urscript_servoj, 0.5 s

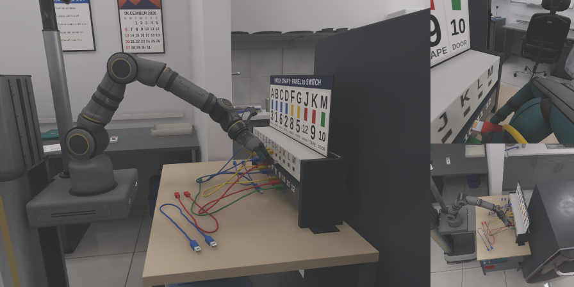R joints 14 26 8 96 110 -39 -33, 606 -159 145, 61 -1 -79, -2 -100 -1, 9, tips 13 16 104, 15 39 104, 6 38 54. Torso joints 483. Base. Camera 352 -933 394, 12 97 -23, 99 -13 -3
servoj([0.2374, 0.4599, 0.1401, 1.6788, 1.9257, -0.6772, -0.5789])
rq_move(225)
set_thumb([0.013, 0.016, 0.104])
set_index([0.015, 0.039, 0.104])
set_middle([0.006, 0.038, 0.054])
set_torso([0.483])
set_base([0.000, 0.000, 0.0000])

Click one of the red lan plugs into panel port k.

servoj([0.2813, 0.5224, 0.1913, 1.5360, 2.1170, -0.7883, -0.6819])
rq_move(255)
set_thumb([0.013, 0.024, 0.103])
set_index([0.016, 0.032, 0.101])
set_base([0.000, 0.000, -0.0002])
